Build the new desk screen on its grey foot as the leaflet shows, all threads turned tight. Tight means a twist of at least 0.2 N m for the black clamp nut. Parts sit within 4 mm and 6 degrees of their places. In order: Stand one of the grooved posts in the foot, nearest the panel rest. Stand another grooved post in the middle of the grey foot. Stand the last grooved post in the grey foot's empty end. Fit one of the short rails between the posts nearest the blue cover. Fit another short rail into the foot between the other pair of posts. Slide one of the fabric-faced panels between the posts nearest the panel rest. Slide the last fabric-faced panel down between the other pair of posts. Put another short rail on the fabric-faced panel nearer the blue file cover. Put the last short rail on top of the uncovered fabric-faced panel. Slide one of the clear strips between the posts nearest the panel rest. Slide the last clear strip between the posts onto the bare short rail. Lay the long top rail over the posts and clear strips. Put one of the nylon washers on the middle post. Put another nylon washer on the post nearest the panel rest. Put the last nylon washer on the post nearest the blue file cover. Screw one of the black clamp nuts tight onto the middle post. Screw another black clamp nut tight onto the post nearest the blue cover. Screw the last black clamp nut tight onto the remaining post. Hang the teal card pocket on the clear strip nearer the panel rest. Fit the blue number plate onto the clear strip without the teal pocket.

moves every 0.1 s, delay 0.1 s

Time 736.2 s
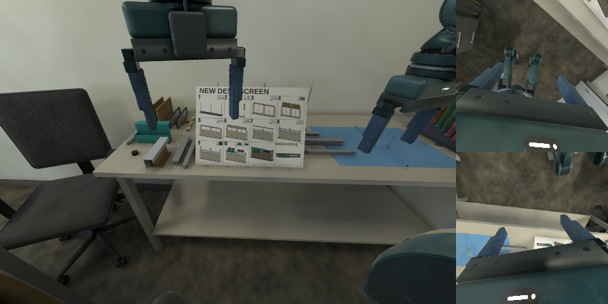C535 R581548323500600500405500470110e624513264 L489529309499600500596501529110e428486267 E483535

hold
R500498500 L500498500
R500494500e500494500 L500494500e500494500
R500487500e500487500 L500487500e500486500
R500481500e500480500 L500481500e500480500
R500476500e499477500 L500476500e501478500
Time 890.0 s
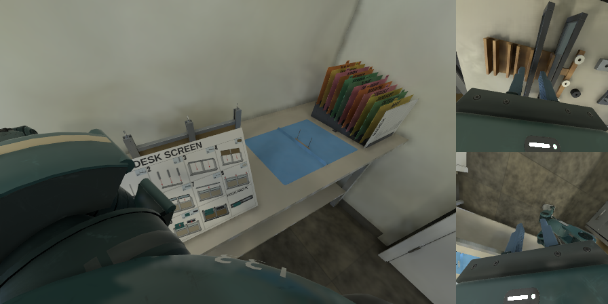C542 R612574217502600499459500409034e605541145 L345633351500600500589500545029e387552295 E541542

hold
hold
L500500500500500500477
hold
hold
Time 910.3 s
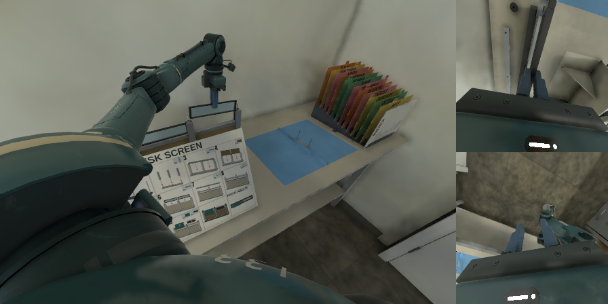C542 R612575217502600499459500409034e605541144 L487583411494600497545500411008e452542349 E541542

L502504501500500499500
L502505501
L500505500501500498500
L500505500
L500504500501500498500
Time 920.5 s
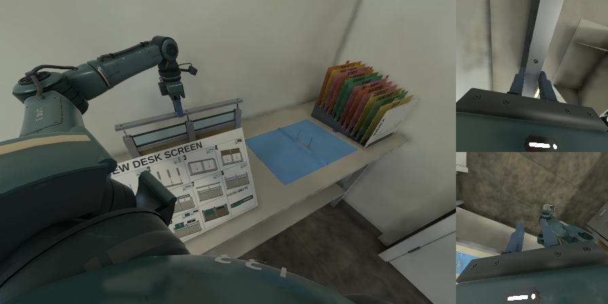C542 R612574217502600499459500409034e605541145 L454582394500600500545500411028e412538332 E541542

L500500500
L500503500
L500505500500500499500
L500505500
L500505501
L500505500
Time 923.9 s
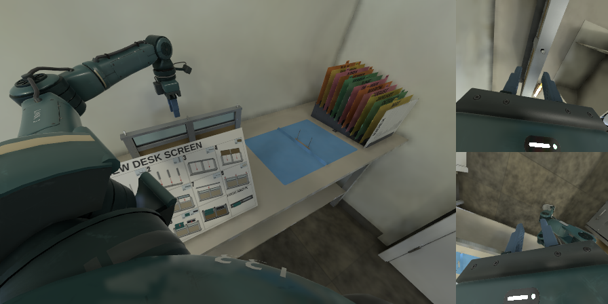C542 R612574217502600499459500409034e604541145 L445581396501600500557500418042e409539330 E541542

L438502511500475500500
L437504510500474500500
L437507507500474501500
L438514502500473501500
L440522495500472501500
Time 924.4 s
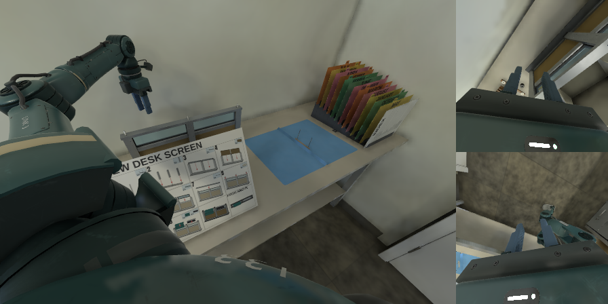C542 R612574217502600499459500409034e605541145 L416582401501600500585499447042e406540327 E541542

L444529488500473500500
L449534483500474500500
Re500499500 L454539478500475500500e483512479
L460542474500477501500e483513477
L465544472500478500500e484513475
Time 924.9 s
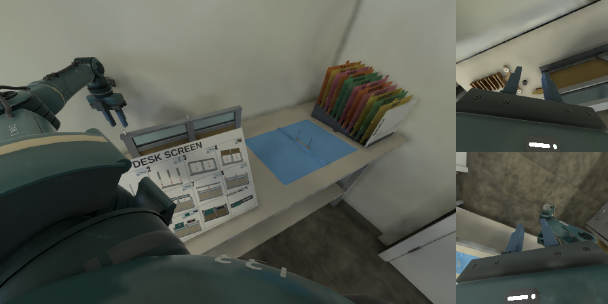C542 R612574217502600499459500409034e605540144 L386600393501600500600499496042e398545318 E541542

L466545469500479500500e485511477
L467547468500479500500e488512477
L469546469500480500500
L472543472500482500500
L475538476500484501500
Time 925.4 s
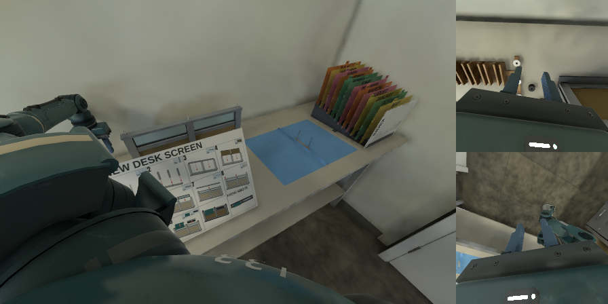C542 R612575217502600499459500409034e604540144 L370622379501600500595499530042e393551309 E541542

L485529486501490500500
L493521493500495500500
L498511498
hold
hold
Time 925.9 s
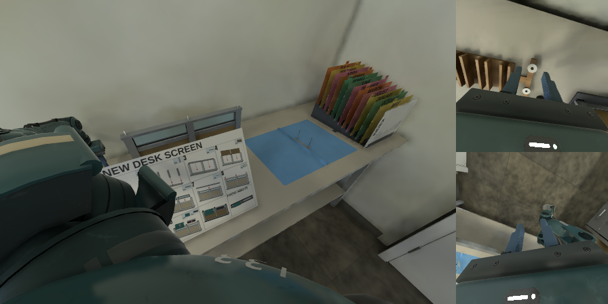C542 R612575217502600499459500409034e604540144 L363636372500600500589500545042e393555308 E541542

hold
L500505501
L500510501
L500511501501500500500
L501511500e501509501
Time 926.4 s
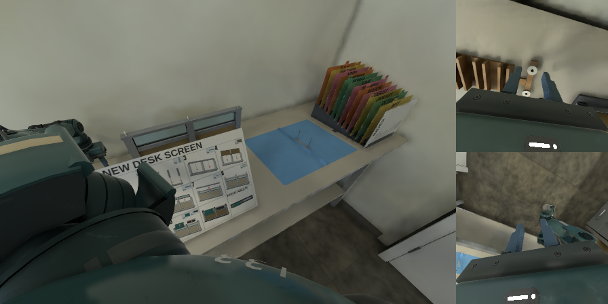C542 R612575217502600499459500409034e604540144 L363639372500600501589500545042e394556309 E541542

L500510499e502514498
L500510500e504517499
L500506500e503511499
L501503500
hold
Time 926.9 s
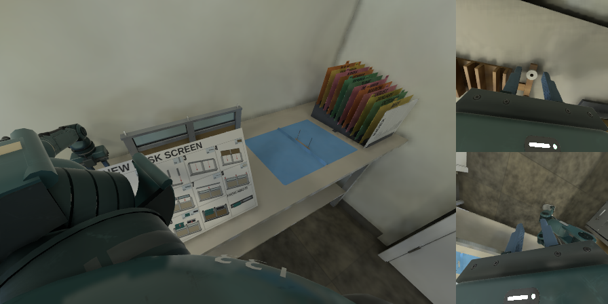C542 R612575217502600499459500409034e604540144 L363642372500600501589499545042e395562308 E541542

L500500499500500500474
hold
L500500500
hold
hold
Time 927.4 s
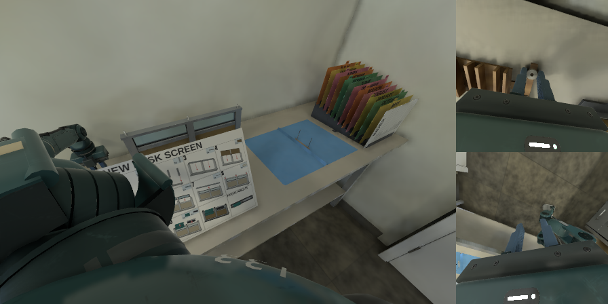C542 R612575217502600499459500409034e604540144 L363642372500600501589499545021e395562308 E541542

hold
L500500500500500500492
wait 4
L502491501
L506482502
L515471504
L525463506
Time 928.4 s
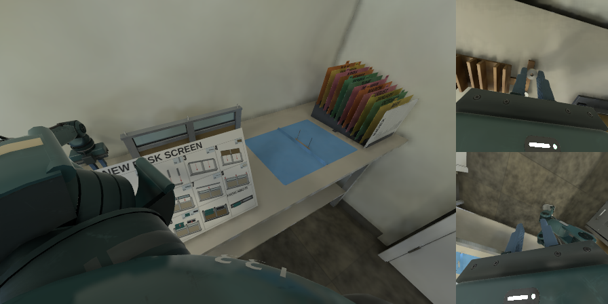C542 R612575217502600499459500409034e604540144 L365638373500600501589499545021e394560307 E541542

L533456508
L536452509e494490492
L537451510e497493497
L537451510e499492502
L538451510e502494508
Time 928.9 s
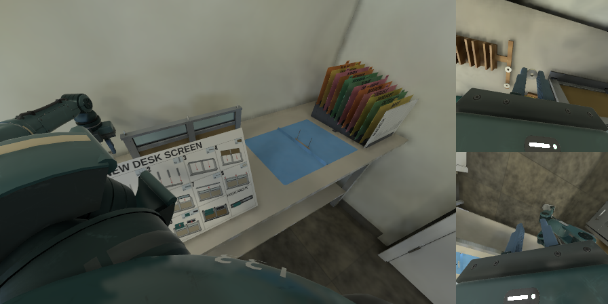C542 R612574217502600499459500409034e604540144 L382614377500600501589500545021e390553301 E541542

L540452511
L542454512
L544457511
L547459512
L550463513
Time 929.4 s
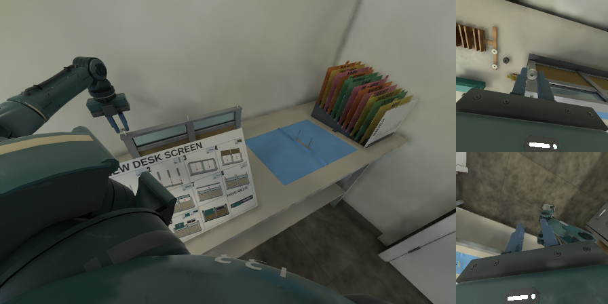C542 R612575217502600499459500409034e604540144 L404590382500600501589500545021e392549307 E541542

L552471514
L555477515
L557486516500500500500
L560494516
L561501516
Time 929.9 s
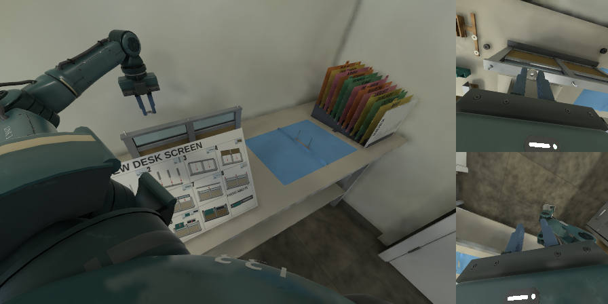C542 R612575217502600499459500409034e604540144 L432577390499600501589500545021e401543321 E541542

L559504516
L552506514
L543506511
L527509508
L515511504
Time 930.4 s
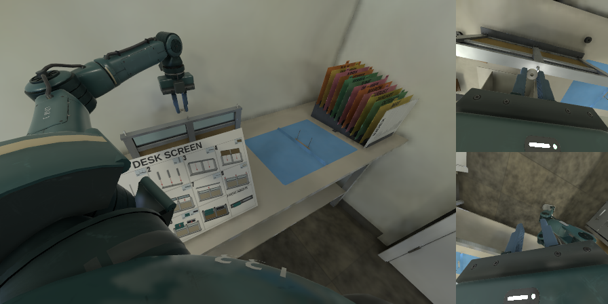C542 R612575217502600499459500409034e604540144 L459580397499600501589500545021e415538335 E541542

L505509502
L501503500
hold
hold
L499501500
L499503500
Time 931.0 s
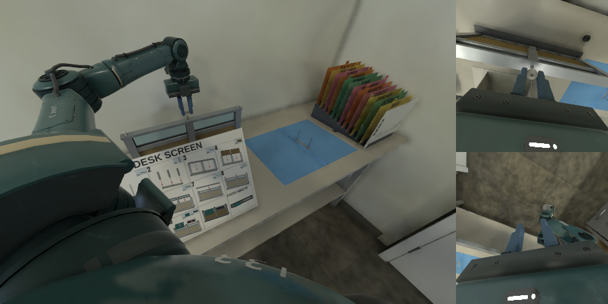C542 R612575217502600499459500409034e604540144 L461583397500600501589500545021e417538336 E541542

L499505500
L499506501
L500506501
L500505500
L500505500e500497499
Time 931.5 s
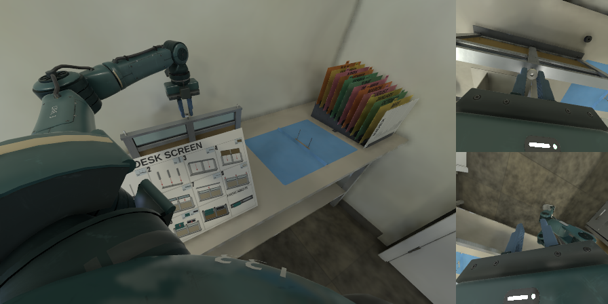C542 R612575217502600499459500409034e604540144 L461585398500600501589500545021e417539336 E541542

L500506500
L500505500
L500506500
L500506500
L500505500
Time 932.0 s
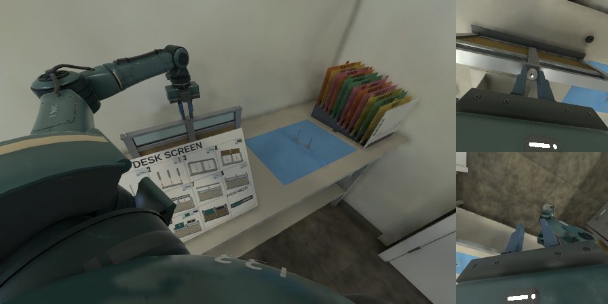C542 R612575217502600499459500409034e604540144 L461589397500600501589500545021e417538336 E541542

L500504500
hold
hold
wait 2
L500500500500500500515
hold
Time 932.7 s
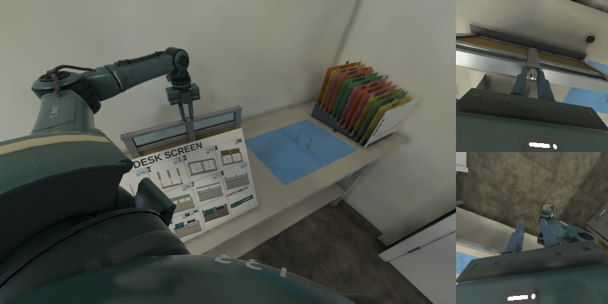C542 R612575217502600499459500409034e604540144 L461589398500600501589500545021e417539336 E541542

hold
hold
hold
hold
L500492500500500500504
L499482500
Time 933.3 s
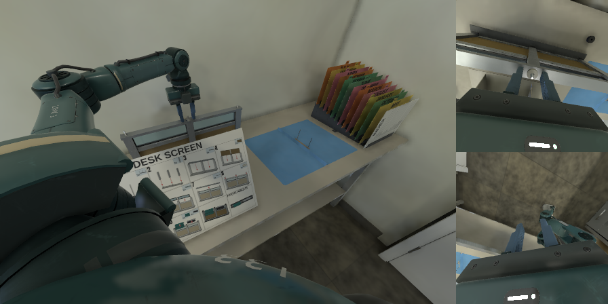C542 R612575217502600499459500409034e604540144 L461589397500600501589500545037e417539336 E541542

L497467500
L491461500
L472472501
L453492501
L442510502
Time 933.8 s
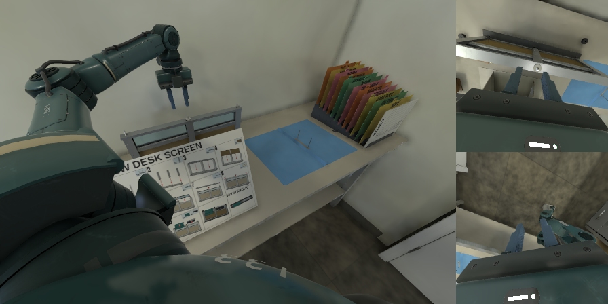C542 R612575217501600500459500409034e604540144 L453575398500600501589500545040e416537335 E541542

L443520502
L444525501
L443526499
L444526494
L444527488
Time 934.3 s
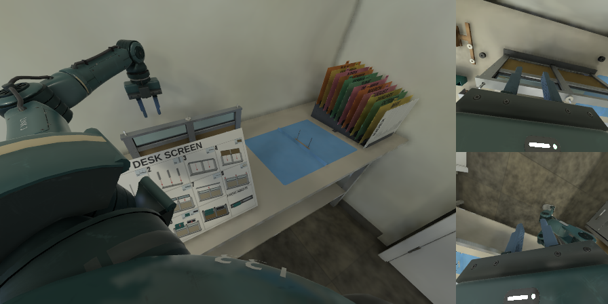C542 R612575217502600500459500409034e604540144 L423586398500600501589500545040e405541326 E541542

L448527482e481511475
L450527476e480514473
L453527470
L456526465
L460526460499500500500
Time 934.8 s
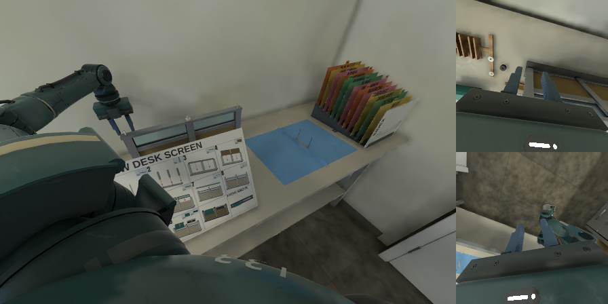C542 R612574217502600500459500409034e604540144 L397600386500600501589500545040e395547312 E541542

L462525458e483510459
L464524457e486512459
L464526456e489513458
L469532460
L474540466
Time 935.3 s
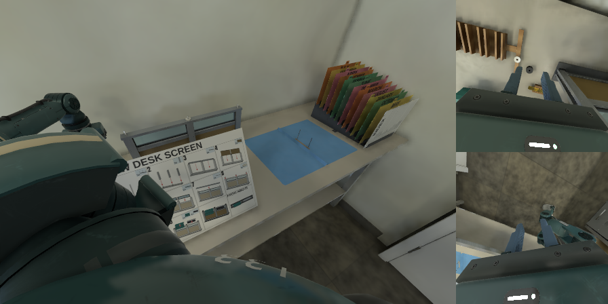C542 R612575217502600499459500409034e604541144 L377614364500600501589500545040e386552291 E541542

L482544478
L491544490
L498535498
L500523500
L500511500
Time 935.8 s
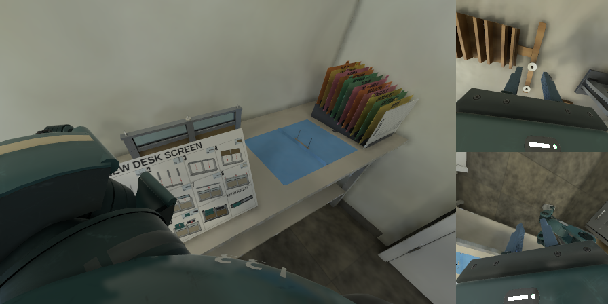C542 R612575217502600499459500409034e604540144 L371634356500600500589500545040e386558285 E541542

L500504500
hold
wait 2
L500504500
L501509500500500501500
L501511500
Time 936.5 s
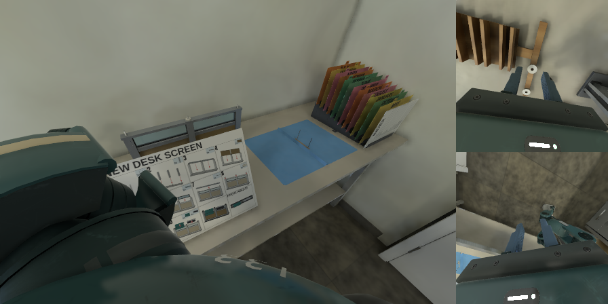C542 R612575217502600500459500409034e604540144 L371637356500600500589500545040e386559286 E541542

L501511500
L500511500
L500509500
L500505501
L500502500
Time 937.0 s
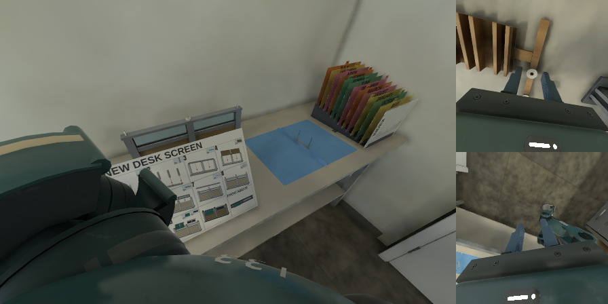C542 R612575217502600499459500409034e604540144 L371642357499600500589501545040e387561287 E541542

hold
L500500500500500500476
hold
hold
hold
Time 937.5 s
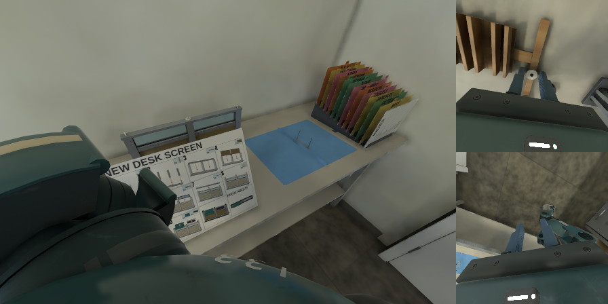C542 R612575217502600499459500409034e604540144 L371643357499600500589501545025e387561288 E541542

hold
hold
L500500500500500500492
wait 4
L500492500
L500482500e498497493
L500469499
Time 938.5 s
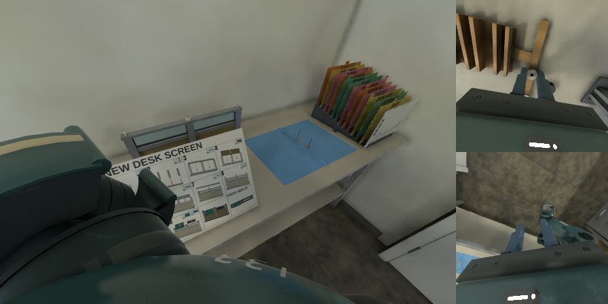C542 R612575217502600499459500409034e604540144 L371640357499600500589501545021e387561287 E541542

L500458499
L503448501
L506443503
L510441504e497484497
L515442506e499489500
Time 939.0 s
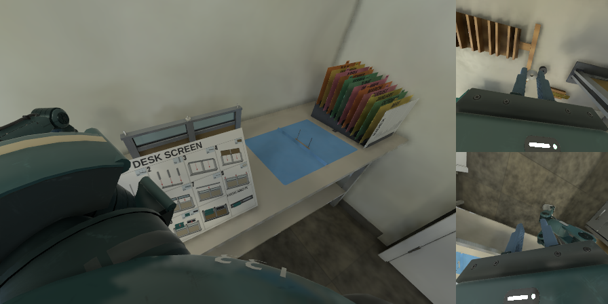C542 R612575217502600499459500409034e604540144 L373616357499600501589501545021e385553283 E541542

Re501501500 L521444509
L527447511
L533452513
L538455515e502479518
L544465517e503477521
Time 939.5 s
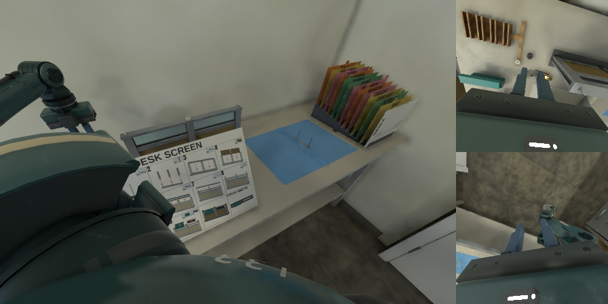C542 R612574217502600499459500409034e605541145 L386588362499600501589501545021e385547287 E541542

L548476519e507480524
Re500500499 L546488519
L539499516500500499500
L526506510
L513509505
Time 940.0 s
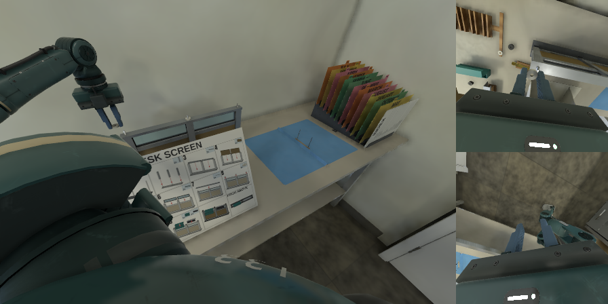C542 R612574217502600499459500409034e604541144 L408580371499600500589501545021e388540298 E541542

L504508502
hold
L500501500
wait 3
L500501500
L500503500
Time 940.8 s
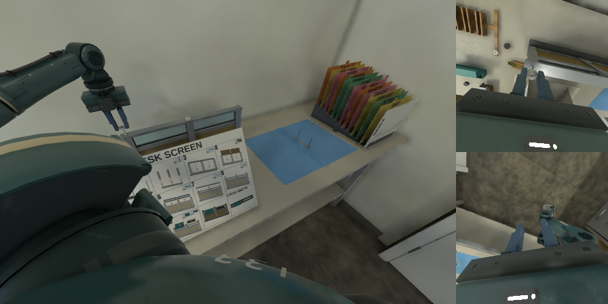C542 R612574217502600499459500409034e605541144 L410582371500600500589500545021e388540300 E541542

L500505501
L500506501
L500505500
L500505500
L500505500
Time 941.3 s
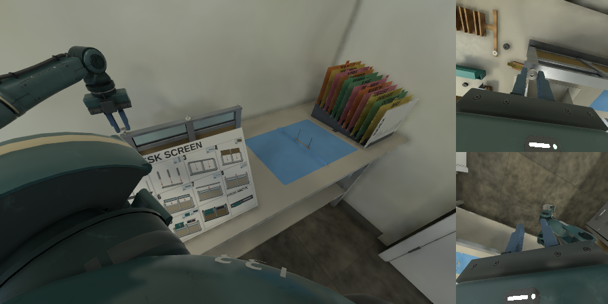C542 R612574217502600499459500409034e605541144 L410585371500600500589500545021e388540300 E541542

L500506500
L500506500
L500506500
L500505500501500500500
L500505500
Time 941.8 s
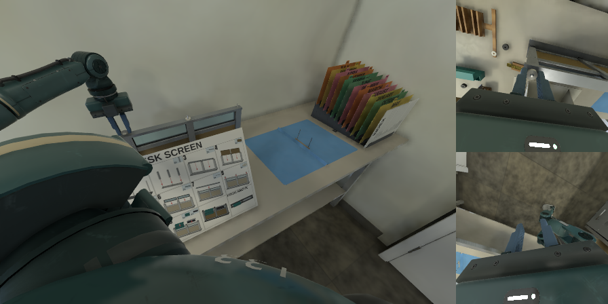C542 R612574217502600499459500409034e605541144 L410588371500600500589500545021e388540299 E541542

L500504500
hold
hold
L500500500500500500515
hold
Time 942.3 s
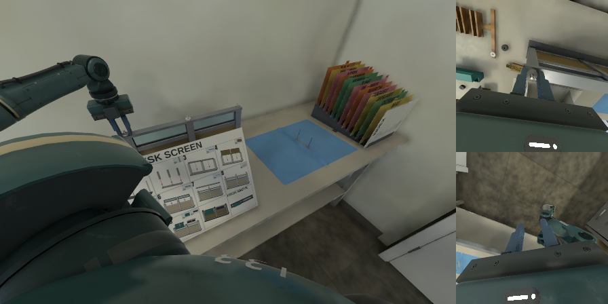C542 R612574217502600499459500409034e604541144 L410589371500600501589500545021e388540299 E541542

hold
hold
hold
hold
L499491500
L499481500
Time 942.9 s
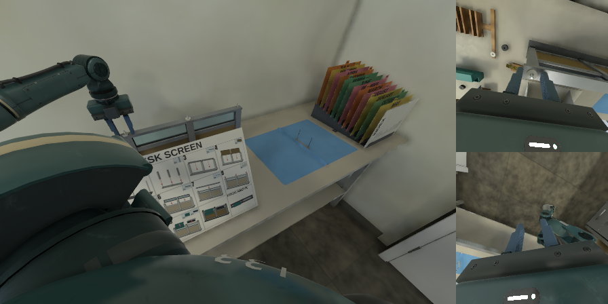C542 R612574217502600499459500409034e604541144 L410589371500600501589500545036e388540299 E541542

L495472498500502500500
L488471497500504500500
L473480494499507500500
L461496492499510500500
L460523491500511500500
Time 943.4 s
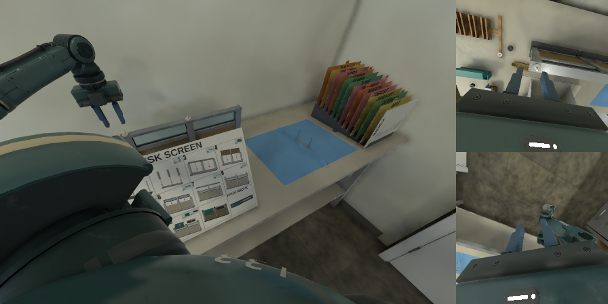C542 R612574217502600499459500409034e604541144 L404577370500600501592500540036e388539298 E541542

L468547493500509500500
L475560495500507500500e496508489
Re500499500 L479562496500506500500e498511494
L481562496500505501500e500511497
L482561496500505501500
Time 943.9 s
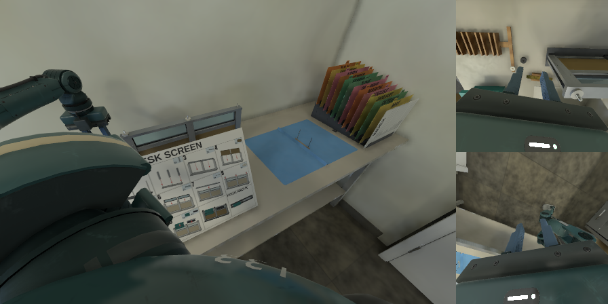C542 R612574217502600499459500409034e604541144 L388600367500600500597499525036e386542292 E541542

L485558496500504500500
L487551497501503500500
L490538498501503500500
L493525499
L498512499500501500500
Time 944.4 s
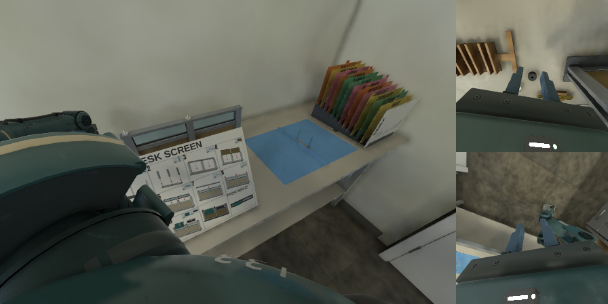C542 R612574217502600500459500409034e605541145 L380627365500600500598500518036e387546295 E541542

hold
L500500500
hold
B501499501
B507496508
B519490521
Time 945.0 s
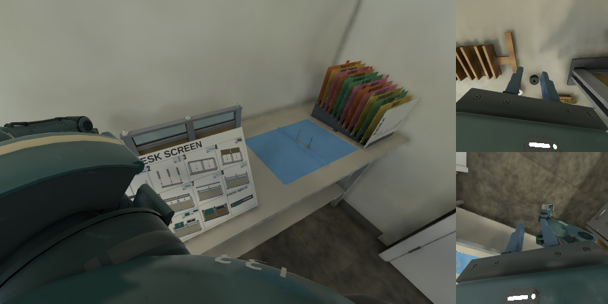C542 R612574217502600499459500409034e605541145 L380630365500600500598500517036e387546296 E541542

B533483536
B544477549
B551473557
B555472561
B554473559
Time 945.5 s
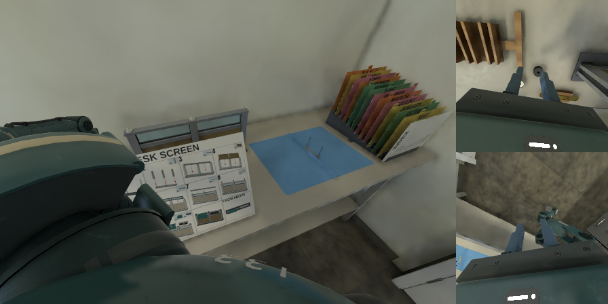C542 R612574217502600500459500409034e605541145 L380630365500600501598500517036e387546296 E541542

B548476552
B537480542
B525487529
B511494513
hold
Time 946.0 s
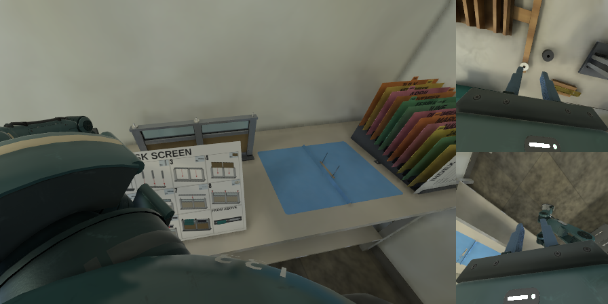C542 R612574217501600499459500409034e604541145 L379630365500600500598500518036e386546295 E541542

hold
hold
hold
hold
hold
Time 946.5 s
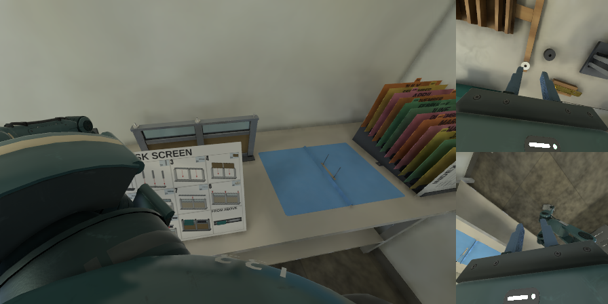C542 R612574217502600499459500409034e605541145 L380630365500600500598500518036e387546295 E541542

L494503497500501500504
L489506494500502500500
L489511495
L494513497
L498509499
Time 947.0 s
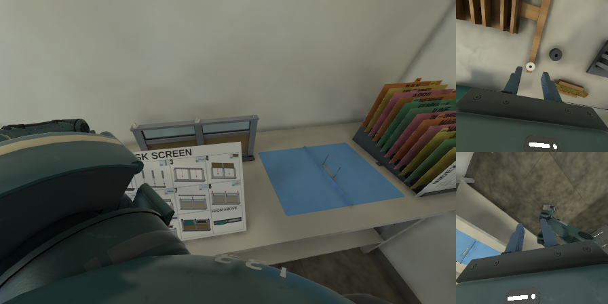C542 R612574217502600500459500409034e605541145 L376633363500600500599500516040e387547295 E541542

hold
L500500500
hold
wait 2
L500504500
L500509500500501500500
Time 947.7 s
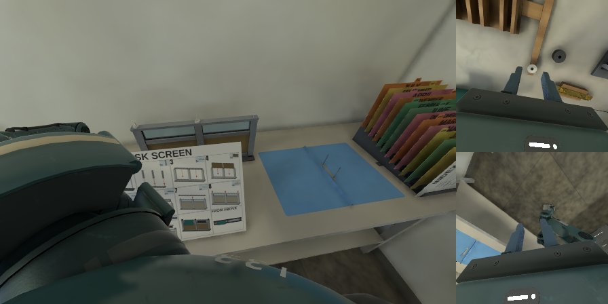C542 R612574217502600499459500409034e605541145 L376635363500600500599500516040e387548296 E541542

L500512500
L500512500
L501510500
L501509501
hold
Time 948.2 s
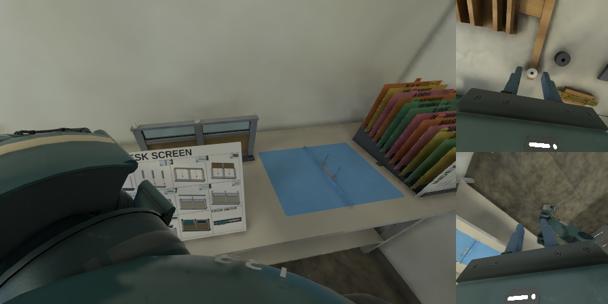C542 R612574217502600499459500409034e605541145 L376641363500600501599500515040e388549298 E541542

L499502500
hold
L500500499500500500476
hold
L500500500
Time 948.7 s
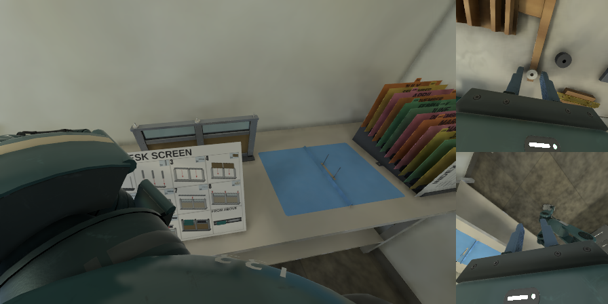C542 R612574217502600499459500409034e605541145 L376642363500600500599500515030e388550298 E541542

hold
hold
hold
L500500500500500500492
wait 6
L500501500
hold
hold
L499492500
L500480500
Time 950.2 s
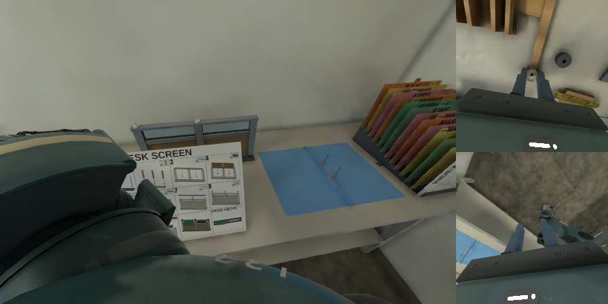C542 R612574217502600499459500409034e605541145 L376642363500600500599500515021e388550299 E541542

L503465499
L508454499
L520449499e494487482
L534450498e495489484
Re500500500 L546457497e497490488
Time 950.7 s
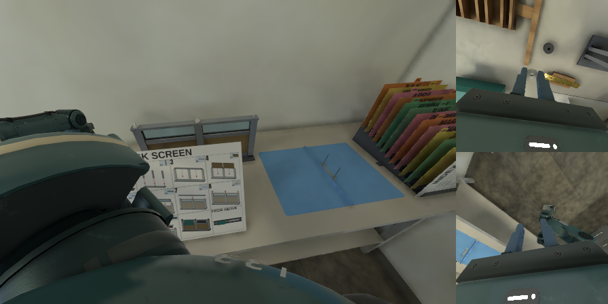C542 R612574217502600499459500409034e605541145 L384618363500600501599500515021e385543290 E541542

L553463496e499491493
L557466496e500494498
L558466496e501497504
L557467496
L557468498
